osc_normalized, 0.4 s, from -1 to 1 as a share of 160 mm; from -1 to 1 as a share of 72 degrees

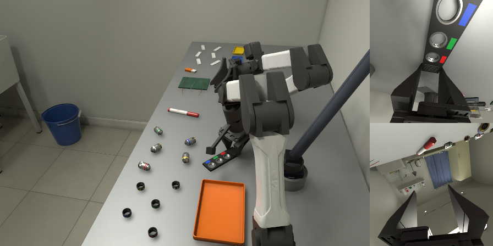R 277 -345 114, 92 37 -13, -35 93 10, 75. L 179 -89 13, -21 -26 -94, 77 -64 0, 41. Camera 153 681 687, 19 -79 -59, -98 -22 -3

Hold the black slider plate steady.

[0.062, 0.192, 0.100, 0.033, 0.051, 0.143, 0.20, -0.001, 0.008, 0.156, 0.012, 0.006, 0.010, 0.03]
